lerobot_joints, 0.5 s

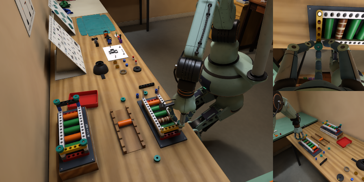R joints -44 30 96 -11 47 165, 357 363 81, 0 0 -100, -40 -91 0, 28, tips 0 -21 147, 20 12 147, -19 11 147. Torso joints 151. Base. Camera 647 838 683, -17 -75 -64, -97 25 -3
{"j1.pos": -44.1, "j2.pos": 29.5, "j3.pos": 95.6, "j4.pos": -10.7, "j5.pos": 47.2, "j6.pos": 164.8, "grip.pos": 20, "thumb_x.pos": 0.0, "thumb_y.pos": -21.4, "thumb_z.pos": 146.5, "index_x.pos": 19.9, "index_y.pos": 11.5, "index_z.pos": 146.5, "middle_x.pos": -19.2, "middle_y.pos": 11.2, "middle_z.pos": 146.8, "t1.pos": 151.4, "forward.pos": 0.0, "left.pos": 0.0, "turn_left.pos": 0.0}

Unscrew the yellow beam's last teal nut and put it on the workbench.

{"j1.pos": -44.2, "j2.pos": 29.8, "j3.pos": 95.7, "j4.pos": -10.8, "j5.pos": 46.9, "j6.pos": 164.9, "grip.pos": 3, "thumb_x.pos": 0.0, "thumb_y.pos": -5.9, "thumb_z.pos": 140.9, "index_x.pos": 2.5, "index_y.pos": 1.5, "index_z.pos": 139.2, "middle_x.pos": -0.9, "middle_y.pos": 0.4, "middle_z.pos": 138.7, "t1.pos": 151.5, "forward.pos": 0.0, "left.pos": 0.1, "turn_left.pos": 0.0}
